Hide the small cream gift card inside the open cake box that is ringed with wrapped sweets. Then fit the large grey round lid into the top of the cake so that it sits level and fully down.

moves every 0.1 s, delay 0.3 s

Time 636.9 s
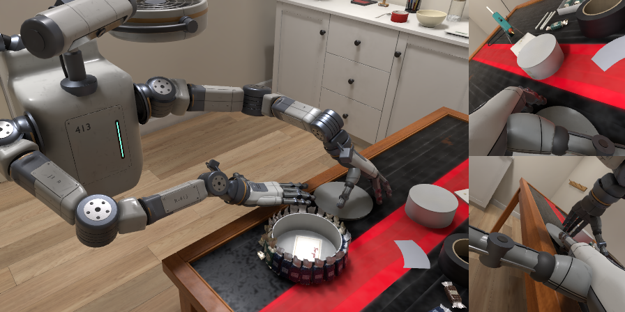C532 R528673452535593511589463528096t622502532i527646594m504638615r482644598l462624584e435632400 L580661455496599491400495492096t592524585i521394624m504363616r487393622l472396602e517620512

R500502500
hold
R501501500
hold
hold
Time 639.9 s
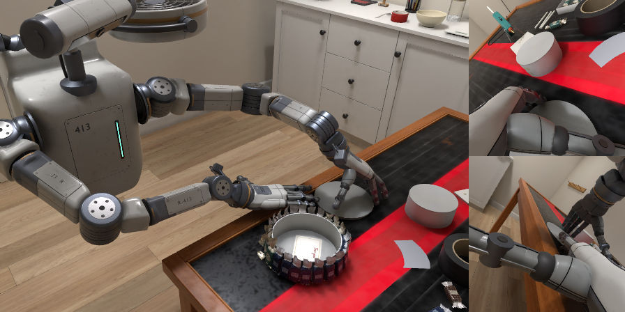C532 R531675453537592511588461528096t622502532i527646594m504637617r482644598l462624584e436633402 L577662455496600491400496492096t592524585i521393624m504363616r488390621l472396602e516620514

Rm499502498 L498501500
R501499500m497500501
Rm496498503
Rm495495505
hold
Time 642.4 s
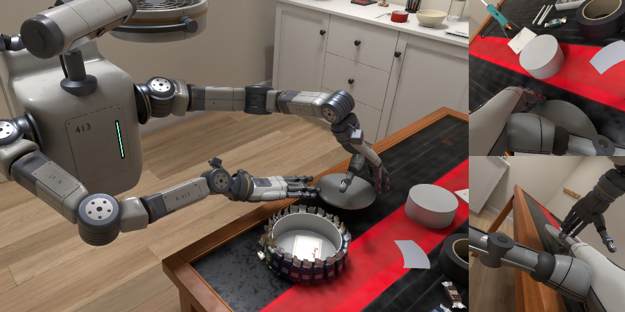C532 R532669452542590511586457528096t622502532i527646594m506636616r482644598l462624584e436632401 L577652455482598490402481492096t592524585i522392623m504363616r487391621l472396602e518618507

Rm490503498
Rm490501501 Li500502501
Rm491496504
Rm493495504 Lr500503501
R500500500500500500500m498499502 Lr500502500
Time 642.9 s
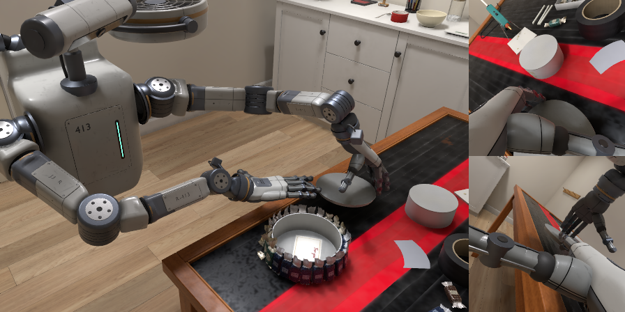C532 R532669453542590511586457528096t622502532i527646594m507639613r482644598l462624584e436632401 L577652455482598490402481492096t592524585i521391623m504363616r487391621l472396602e518618507

Rm506505498
Rm509510493 Lr501501500
Rm510507494
Rm509504495
Rm505504495 Lr500503501
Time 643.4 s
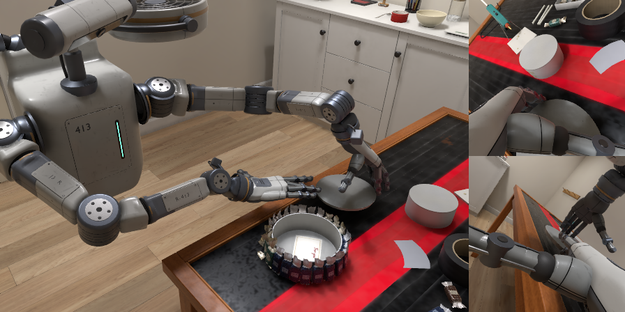C532 R532669452542590511586456528096t622502532i527646594m499633619r482644598l462624584e436632401 L577652455481598490402481492096t592524585i521391623m504363616r487392621l472396602e518618507

Rm497505495 Li500501500
Rm490504497
Rm490502500
Rm490497503 Li499500500r500503501
Rm491495504
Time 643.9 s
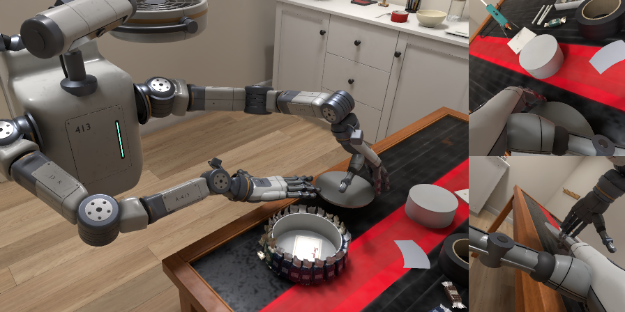C532 R532669452542590511586456528096t622502532i527646594m512639613r482644598l462624584e436632401 L577652455481598490402481492096t592524585i521393624m504363616r487391621l472396602e518618507

Rm493496504 Li499501500
Rm498499502
Rm506506497 Lr501500500
Rm509511493
Rm509509493
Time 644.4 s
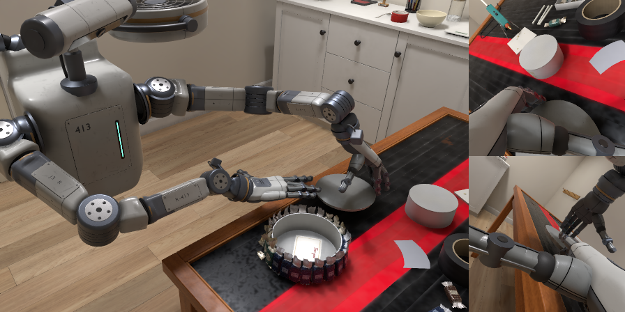C532 R532669452542590511586456528096t622502532i527646594m498632619r482644598l462624584e436632401 L577652455481598490402481492096t592524585i521393624m504363616r487393622l472396602e518618507

Rm509507494 Lr500501500
Rm503506494
Rm495507494 Li500499500
Rm490507494 Lr500502501
Rm490506496
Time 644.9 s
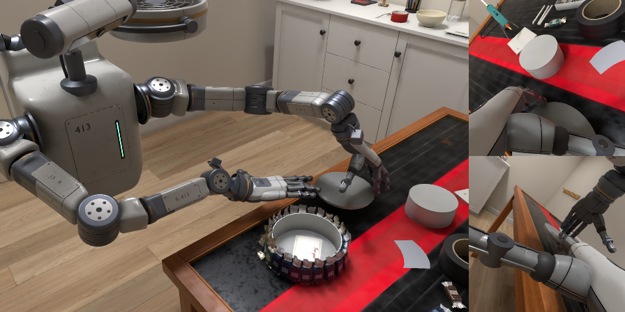C532 R532668453542590511585456528096t622502532i527646594m511636616r482644598l462624584e436632401 L577652455482598490402481492096t592524585i521394624m504363616r488392621l472396602e518618507

Rm490502499
Rm490497503 Li500503501r500503501
Rm493495505
Rm499496504
Rm507501501
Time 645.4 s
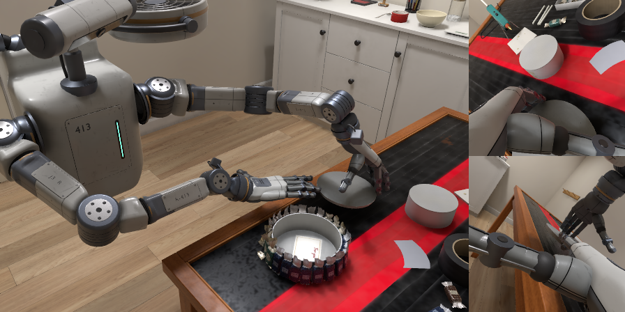C532 R532668453543590511585456528096t622502532i527646594m504641612r482644598l462624584e436632401 L577652455482598490402481492096t592524585i521391623m504363616r487390621l472396602e518618507

Rm509507495
Rm509506495
Rm508504495
Rm503504495
Rm496506494 Li500499500
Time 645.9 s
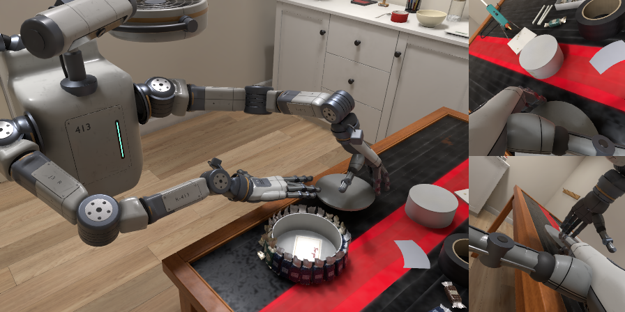C532 R532669452542590511586456528096t622502532i527646594m504633619r482644598l462624584e436632401 L577652455482598490402481492096t592524585i521394624m504363616r487393621l472396602e518618507

Rm490509494 Lr500502500
Rm490506496 Lr500502500
Rm490501500 Lr500502501
Rm491497503 L499500499i500503501
R501500500m495495505 L499500499500499500500
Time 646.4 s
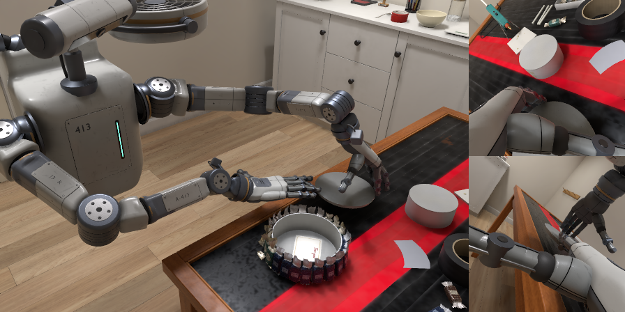C532 R532668453542590511586456528096t622502532i527646594m507638613r482644598l462624584e436632401 L577652455481598490402481492096t592524585i521392623m504363616r487391621l472396602e518618507

R502499500m502496504 L499500498500497500500
R502497501m509501501 L500499498500496500500r500501500
R502497501m509508495 L500499498500497500500i500503501
Rm510509493 L500500499500498500500r500502501
Rm507506494 Li500502501r500504501
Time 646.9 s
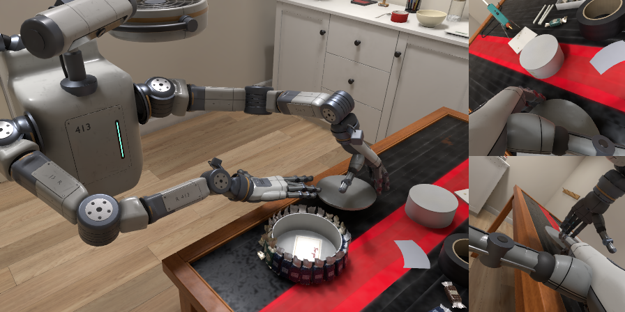C532 R532668452542590511586456528096t622502532i527646594m498632619r482644598l462624584e436632401 L577652454482598489402481490096t592524585i522391623m504363616r487391621l472396602e518618507

Rm501506495 L499500500i500501501
Rm492507494
Rm490508493 Li499502501r500504501
Rm490508493
Rm490506496
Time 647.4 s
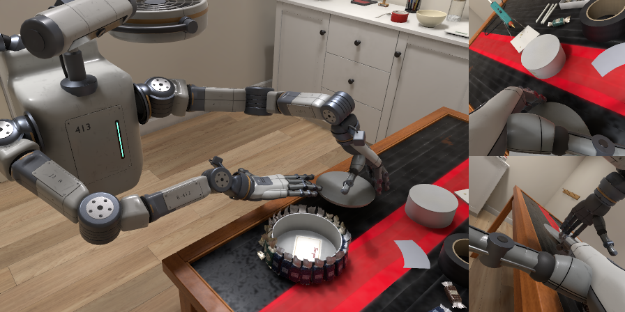C532 R533668453542590511586456528096t622502532i527646594m512636616r482644598l462624584e436631401 L577652454482598489403481487096t592524585i522392623m504363616r487389620l472396602e518618506

Rm491500501
Rm495496504 Li500505502
Rm501496504
Rm509499502 Lr501503501
Rm509505498
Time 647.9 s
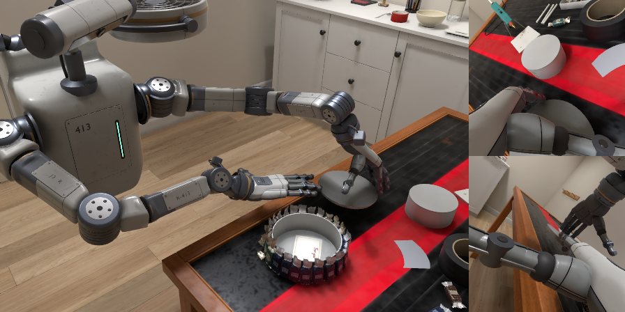C532 R533667453543590511585456528096t622502532i527646594m499639614r482644598l462624584e436632401 L577652454483598489403481487096t592524585i521389622m504363616r487388620l472396602e518618506

Rm510510493 Lr500503501
Rm507509493
Rm501507494
Rm491505495 Li500502501r500505502
Rm490505495
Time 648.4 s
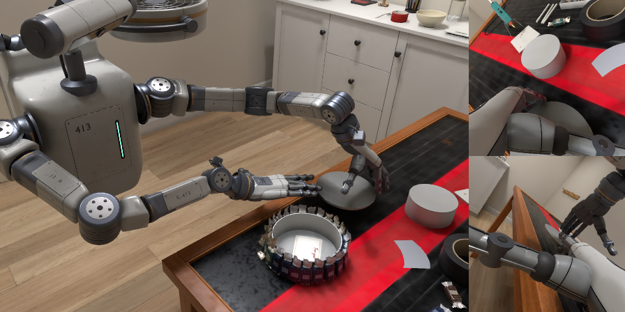C532 R533668453542590511586456528096t622502532i527646594m509634618r482644598l462624584e436631401 L577652454482598489403481487096t592524585i522392623m504363616r487389620l472396602e518618506

Rm490504495
Rm490505496 Li499502501
Rm490503498
Rm494498502 Lr500504501
Rm502497504 Li499505502
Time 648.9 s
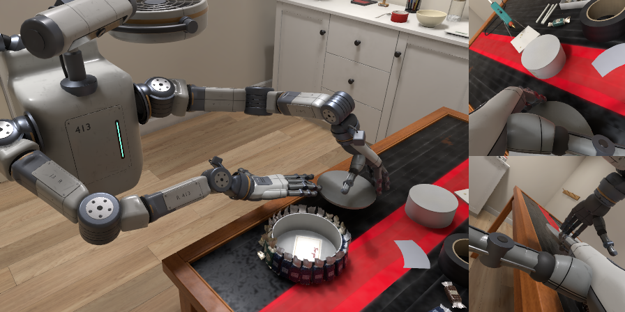C532 R533667453543590511585456528096t622502532i527646594m505638614r482644598l462624584e436631401 L577652454483598489403481487096t592524585i522392623m504363616r487389620l472396602e518618506

Rm509497504 Lr501503501
Rm509500501
Rm510507496 Li500503501
Rm508512492 Lr500503501
Rm502512492
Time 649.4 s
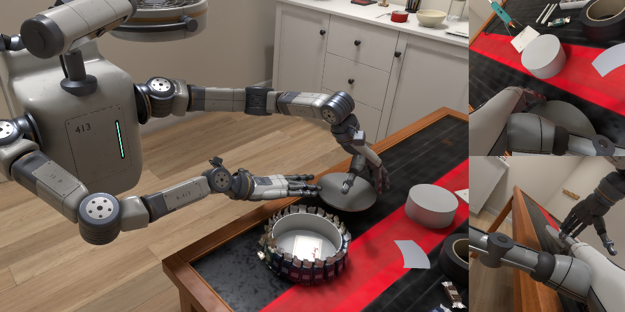C532 R533668453543590511585456528096t622502532i527646594m499632618r482644598l462624584e436632401 L577652454482598489403481487096t592524585i522391623m504363616r487390620l472396602e518618506

Rm492509493 Li499500500
Rm490505495
Rm490504495 Lr500505502
Rm490503496 Li500502501
Rm490503497
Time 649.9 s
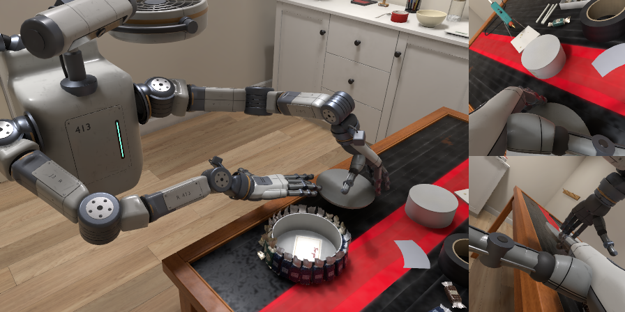C532 R533667453542590511585456528096t622502532i527646594m513638615r482644598l462624584e436631401 L577652454483598489403481487096t592524585i522394624m504363616r487389620l472396602e518618506

Rm492503498 Lr501504501
Rm498500501 Li499504502
Rm506498503
Rm509498503 Lr500503501
Rm509501501 Lr500503501
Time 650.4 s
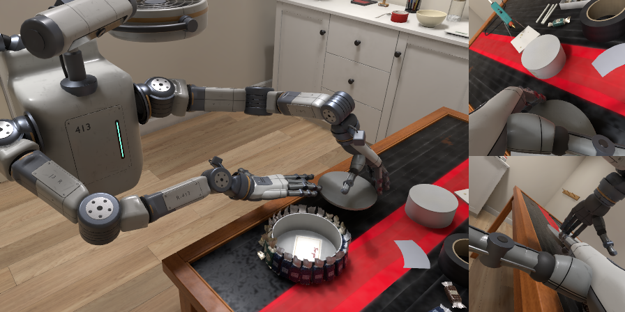C532 R533667453543590511585456528096t622502532i527646594m497637614r482644598l462624584e436632401 L577652454483598489403481487096t592524585i522390623m504363616r487389620l472396602e518618506

Rm509505497
Rm505512492
Rm498511492 Lr500503501
Rm490510493 Li500499500
Rm490507494
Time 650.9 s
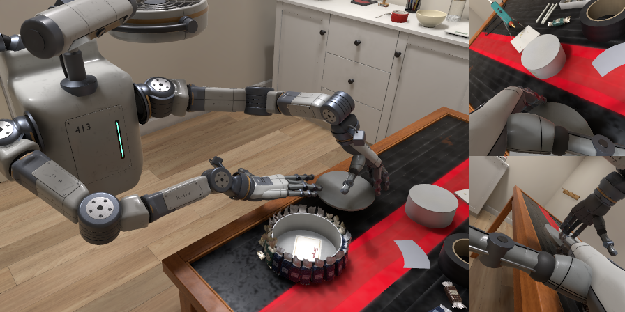C532 R533668453542590511586456528096t622502532i527646594m508632620r482644598l462624584e436631401 L577652454482598489403481487096t592524585i522394624m504363616r487390621l472396602e518618506

Rm490505495 Li500501501
Rm490503495 Li500504502
Rm491501497
Rm495501499
Rm502499502
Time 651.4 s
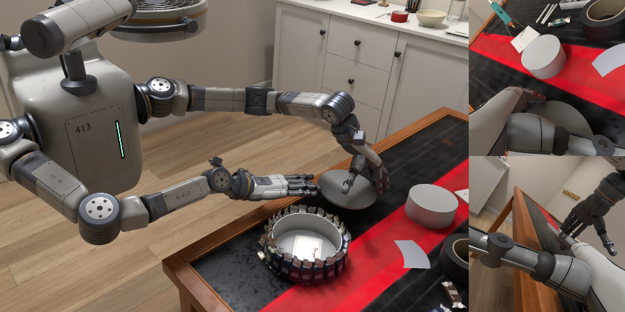C532 R533667453543590511585456528096t622502532i527646594m504640613r482644598l462624584e436631401 L577652454483598489403481487096t592524585i522390623m504363616r487388620l472396602e518618506

Rm509496505 Lr501504501
Rm509496505
Rm509498503
Rm507505497 Li499502501r500503501
Rm502511492
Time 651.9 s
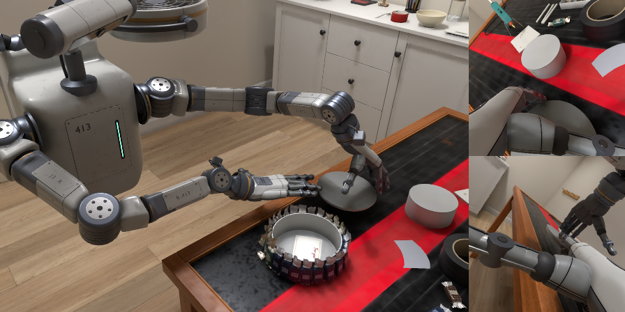C532 R533668453543590511585456528096t622502532i527646594m499635616r482644598l462624584e436632401 L577652454482598489403481487096t592524585i522391623m504363616r487390620l472396602e518618506

Rm494510493
Rm490509493
Rm490509493 Li500501500
Rm490508493 Li499500500
Rm492506494
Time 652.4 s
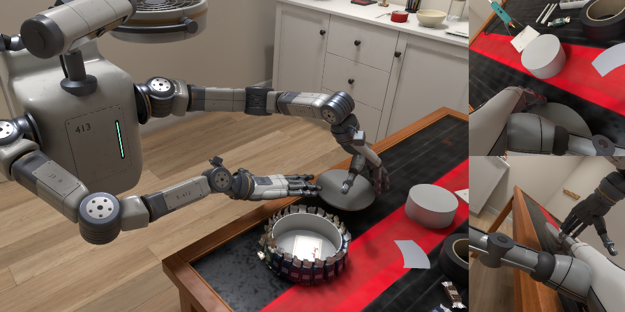C532 R533668453542590511586456528096t622502532i527646594m511636617r482644598l462624584e436631401 L577652454482598489403481487096t592524585i522393624m504363616r488389620l472396602e518618506

Rm497503497
Rm505499501
Rm510495505
Rm510492507
Rm509492506
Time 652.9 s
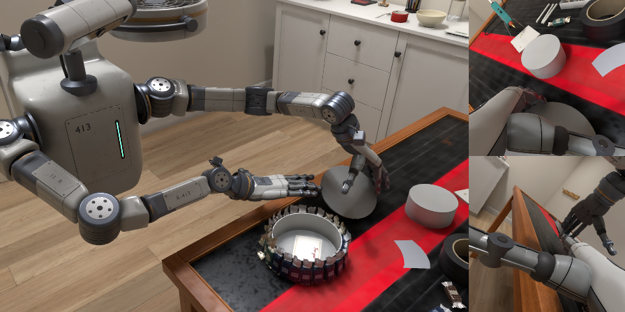C532 R533668453543590511585456528096t622502532i527646594m496642611r482644598l462624584e436632401 L577652454482598489403481487096t592524585i521394624m504363616r487387619l472396602e518618506

Rm506497502
Rm501504497
Rm493509493
Rm491510493
Rm490511492
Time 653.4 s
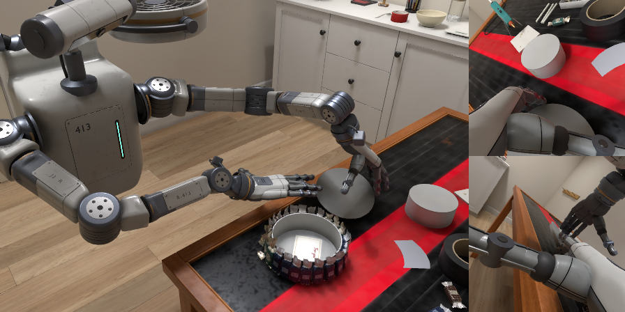C532 R533668453542590511586456528096t622502532i527646594m511631620r482644598l462624584e436631401 L577652454482598489403481487096t592524585i521394624m504363616r488391621l472396602e518618506

Rm490511491
Rm493509492
Rm500504496
Rm509498502
Rm510491507
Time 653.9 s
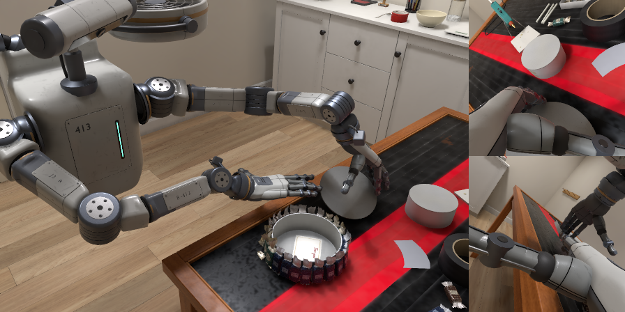C532 R533668453542590511586456528096t622502532i527646594m501640613r482644598l462624584e436631401 L577652454482598489403481487096t592524585i521394624m504363616r487387620l472396602e518618506

Rm510489508
Rm508490507
Rm504495504
Rm498503499
Rm491511493
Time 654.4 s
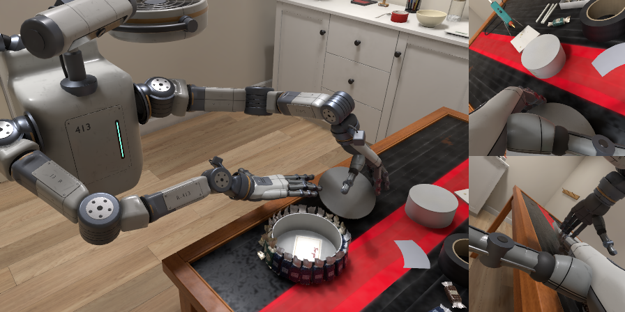C532 R533668453542590511586456528096t622502532i527646594m507634617r482644598l462624584e436631401 L577652454482598489403481487096t592524585i521394624m504363616r487390620l472396602e518618506

Rm491511493
Rm490509493
Rm491507493
Rm496505494
Rm503505495
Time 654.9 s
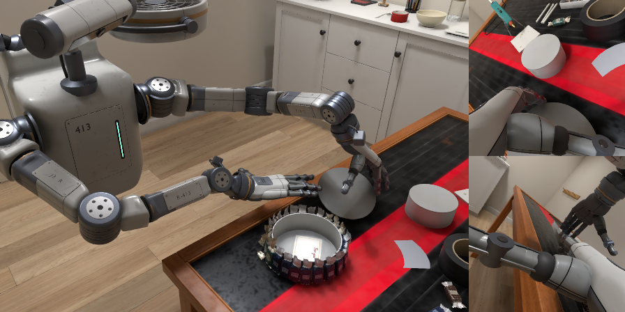C532 R533668453542590511586456528096t622502532i527646594m505635618r482644598l462624584e436631401 L577652454482598489403481487096t592524585i521394624m504363616r487390620l472396602e518618506

Rm510503498
Rm510501501
Rm510496504
Rm507495505
Rm501495504
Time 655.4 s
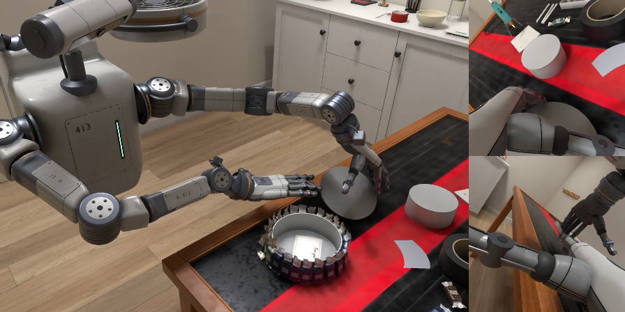C532 R533668453542590511586456528096t622502532i527646594m499640612r482644598l462624584e436631401 L577652454482598489403481487096t592524585i521394624m504363616r487388620l472396602e518618506

Rm494499502
Rm490504498
Rm490508494
Rm490505495
Rm494504495
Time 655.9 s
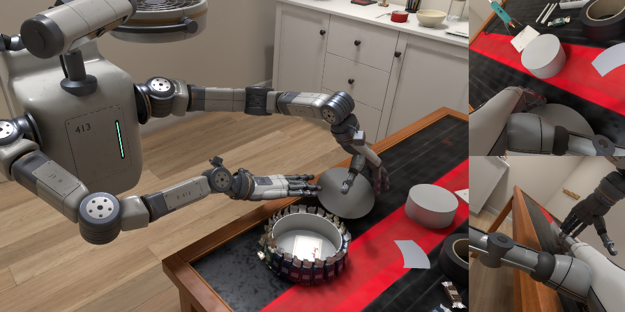C532 R533668453542590511586456528096t622502532i527646594m509633619r482644598l462624584e436631401 L577652454482598489403481487096t592524585i521394624m504363616r488390621l472396602e518618506

Rm500504495
Rm508506495
Rm510507495
Rm510505498
Rm509500501
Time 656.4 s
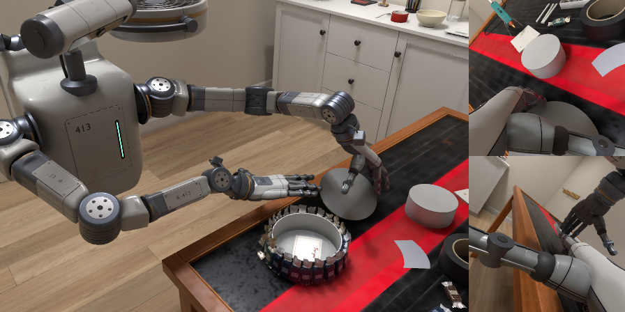C532 R533668453542590511586456528096t622502532i527646594m497636615r482644598l462624584e436631401 L577652454482598489403481487096t592524585i521394624m504363616r487389620l472396602e518618506

Rm504497504
Rm496496504
Rm490497503
Rm490500499
Rm490504495
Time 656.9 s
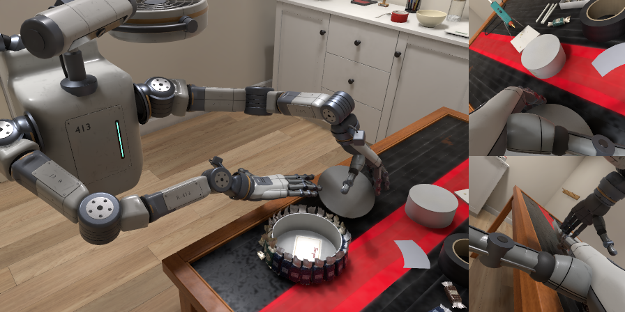C532 R533668453542590511586456528096t622502532i527646594m513638615r482644598l462624584e436631401 L577652454482598489403481487096t592524585i521394624m504363616r487389620l472396602e518618506

Rm492504495
Rm496507494
Rm504510493
Rm510509494
Rm510505497
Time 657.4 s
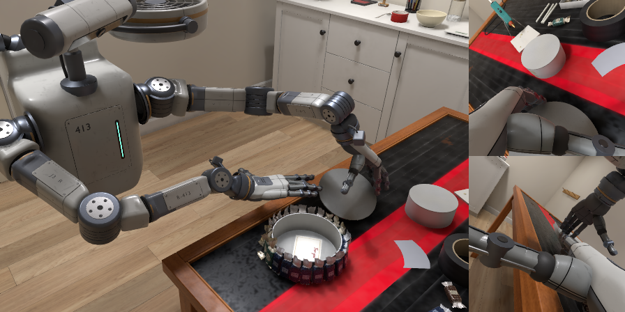C532 R533668453542590511586456528096t622502532i527646594m499634616r482644598l462624584e436631401 L577652454482598489403481487096t592524585i521394624m504363616r488390620l472396602e518618506

Rm510500501
Rm506496504
Rm500495505
Rm492494505
Rm490497502
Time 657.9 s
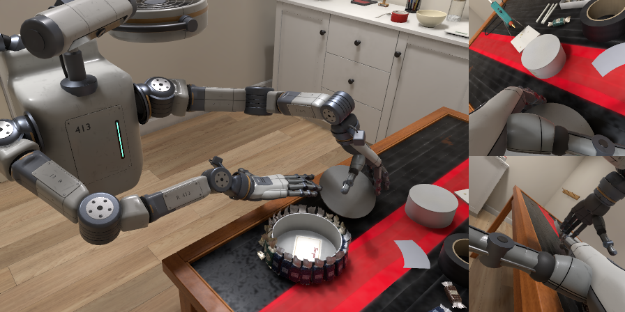C532 R533667453542590511586456528096t622502532i527646594m509641612r482644598l462624584e436631401 L577652454482598489403481487096t592524585i521394624m504363616r487388620l472396602e518618506

Rm490502498
Rm491506494
Rm495507494
Rm502508494
Rm510511492
